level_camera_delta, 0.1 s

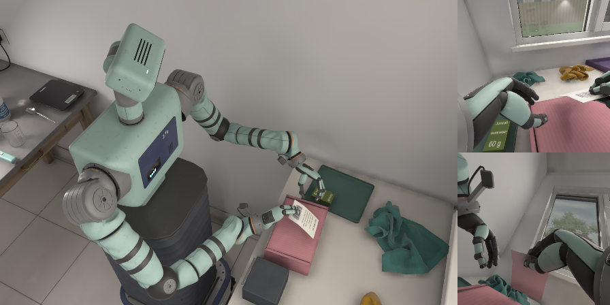R 181 1085 709, 87 36 33, 43 -88 -18, 0, tips 13 33 104, 18 41 105, 3 42 106. L 241 1119 785, -8 75 -65, -97 9 22, 30, tips 13 -18 104, 18 -61 105, 4 -60 105. Base. Camera 1251, -2 75 66, 100 3 0

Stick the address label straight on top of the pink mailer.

R500500500500500500500t501511496i499493497m501496498 L500500500500500500500t500500500i500500500m500500500 B500500500
